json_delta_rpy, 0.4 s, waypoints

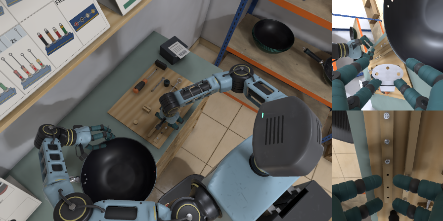R 427 -23 62, 4 -15 -99, 95 31 0, 12, tips 19 -14 109, 19 14 110, -19 14 109, -19 -14 109. L 472 271 189, -25 -76 -60, 13 59 -80, 53, tips 18 34 131, 19 -35 131, -19 -18 134, -19 18 134. Base. Camera 105 348 1090, 32 -34 -88, -60 -80 9

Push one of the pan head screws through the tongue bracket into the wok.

{"right": {"position": {"x": 0.0, "y": 1.6, "z": -1.4}, "rotation": {"roll": 0.3, "pitch": -0.3, "yaw": 0.1}, "thumb": {"thumb_x": 0.0, "thumb_y": 0.0, "thumb_z": 0.1}, "index": {"index_x": 0.0, "index_y": 0.7, "index_z": 0.0}, "middle": {"middle_x": 0.0, "middle_y": 0.1, "middle_z": -0.2}, "ring": {"ring_x": 0.0, "ring_y": 0.0, "ring_z": 0.1}}, "left": {"position": {"x": -45.4, "y": 68.3, "z": 5.2}, "rotation": {"roll": 8.9, "pitch": -26.4, "yaw": -36.3}, "thumb": {"thumb_x": 0.0, "thumb_y": 0.1, "thumb_z": 0.0}, "index": {"index_x": 0.0, "index_y": 0.9, "index_z": -0.4}, "middle": {"middle_x": 0.0, "middle_y": 13.2, "middle_z": -4.1}, "ring": {"ring_x": 0.0, "ring_y": -13.9, "ring_z": -4.3}}, "base": {"forward": 0.0, "left": -0.1, "turn_left": 0.0}}
